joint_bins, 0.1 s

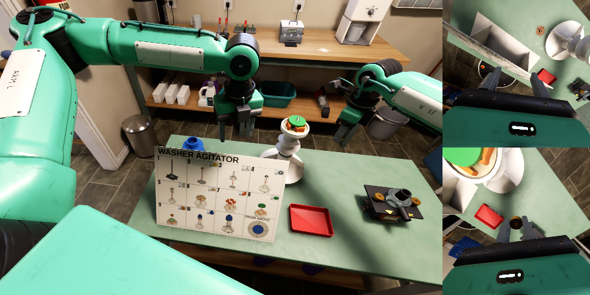R joints 89 27 -87 76 -91 92 -18, 701 -150 269, 0 0 -100, 92 -40 0, 26. L joints 109 40 -100 116 104 -86 111, 499 147 341, -1 0 -100, 61 -79 -1, 66. Torso joints 650. Base. Camera 129 31 701, 63 27 -73, 39 -92 0

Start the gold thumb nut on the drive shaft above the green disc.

131 124 129 125 129 131 102 0 128 128 128 128 128 128 128 153 128 128 128 128
